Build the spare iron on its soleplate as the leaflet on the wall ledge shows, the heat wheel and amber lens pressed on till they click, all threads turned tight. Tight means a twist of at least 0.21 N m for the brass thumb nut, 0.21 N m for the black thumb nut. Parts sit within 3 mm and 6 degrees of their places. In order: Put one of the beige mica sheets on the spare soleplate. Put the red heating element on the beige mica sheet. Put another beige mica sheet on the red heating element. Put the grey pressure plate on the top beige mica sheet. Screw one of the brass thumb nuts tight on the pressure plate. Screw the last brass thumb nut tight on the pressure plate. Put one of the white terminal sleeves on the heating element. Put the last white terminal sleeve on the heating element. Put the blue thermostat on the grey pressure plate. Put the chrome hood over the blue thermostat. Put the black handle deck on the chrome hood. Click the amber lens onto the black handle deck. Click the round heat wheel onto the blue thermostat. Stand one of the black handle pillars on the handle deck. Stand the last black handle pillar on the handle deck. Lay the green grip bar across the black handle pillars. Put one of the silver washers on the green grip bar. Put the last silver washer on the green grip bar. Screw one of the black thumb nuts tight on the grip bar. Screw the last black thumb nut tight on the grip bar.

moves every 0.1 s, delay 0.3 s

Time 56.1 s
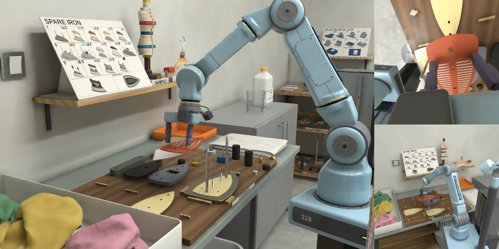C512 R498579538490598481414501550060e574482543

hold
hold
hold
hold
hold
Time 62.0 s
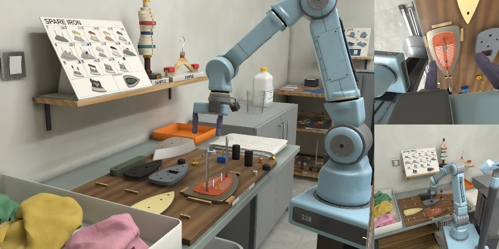C512 R520570541491598482411500546068e590475537

R471524480511503514500
R478523478511506515500
R483519481509505513500
R490513487506503509500
R495509491504502506500
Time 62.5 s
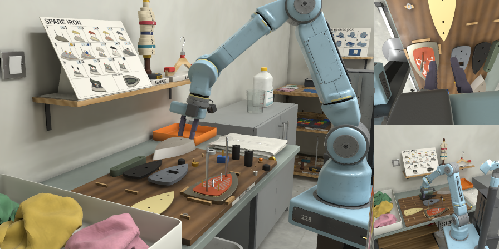C512 R500574536474597496411478539025e580478537

R495509492504502505500e494502489
R495509491505503505500e494502486
R496508491505503506500e494502480
R495508491504502506500e494502476
R495508491504502505500
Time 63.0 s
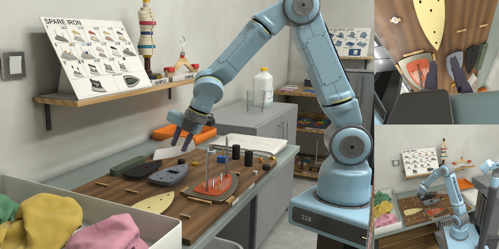C512 R494581529461592507417462541025e575479528

R495508492504503505500
R495508492504503505500
R495509492504502505500
R496510492504502505500
R496510492505502505500
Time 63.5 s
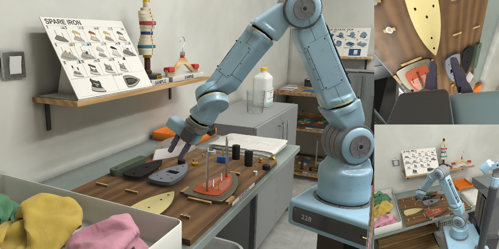C512 R492585524452586516424450541025e572481515

R495510492505502504500
R495510492504502504500
R495509493504502505500
R496509492505502505500
R495511492505502505500
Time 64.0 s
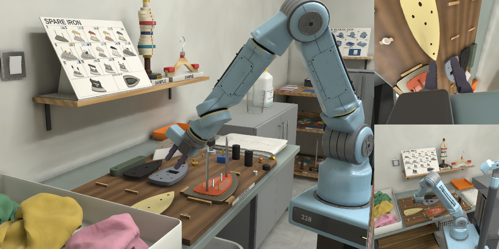C512 R489591520447581524429441540025e568488492

R494523492504502505500
R493538490504502505500e485551452
R494545491504501504500e482553460
R496542495e483546473
R498531498e487532485
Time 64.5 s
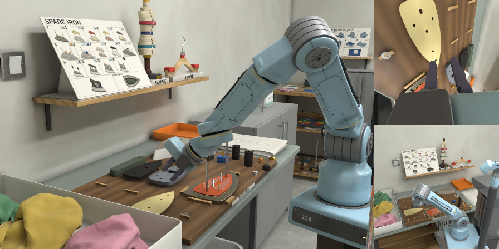C512 R486600515441573533437432537025e566503467

R499516499e493515494
R500504500e498503499
hold
hold
hold
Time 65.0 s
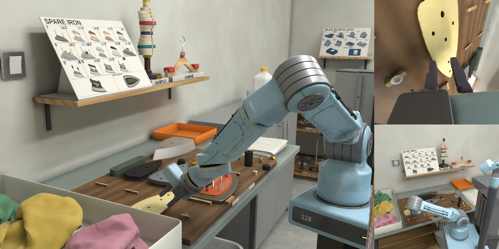C512 R485616513439571535439430536025e558523454

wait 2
R500504500501500500500
R500509500
R500509500
R500507501
R497504502
R492502504
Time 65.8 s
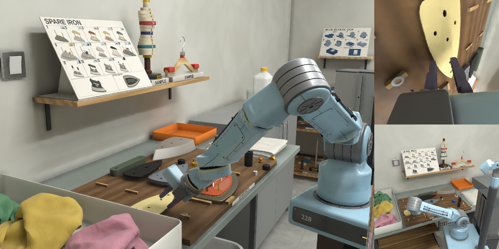C512 R485617513439571535439429535025e558526453

R490500506
R490500506
R491500505
R491500505
R490500505
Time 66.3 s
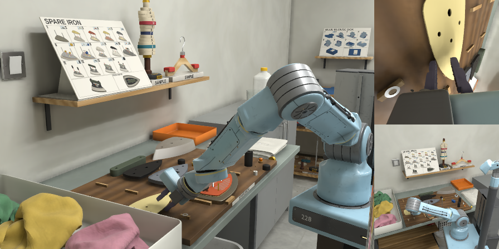C512 R482620515439571535439429535025e555528454

R491500506
R495500503
hold
hold
hold
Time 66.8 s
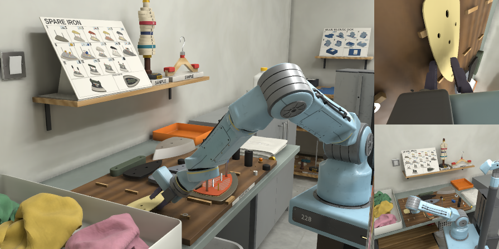C512 R477620517439571535439429535025e550528458

hold
hold
hold
R499500500500500500475
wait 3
R501500500
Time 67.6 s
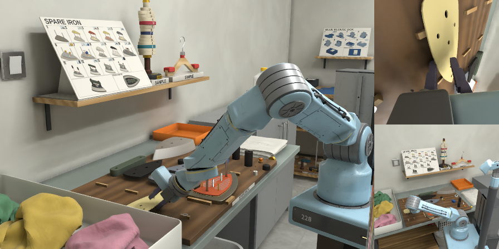C512 R476620518439571535439429535024e550528458

hold
R501499500501501503500
R501494500504501508500
R501489500508500513500
R501484500511500518500
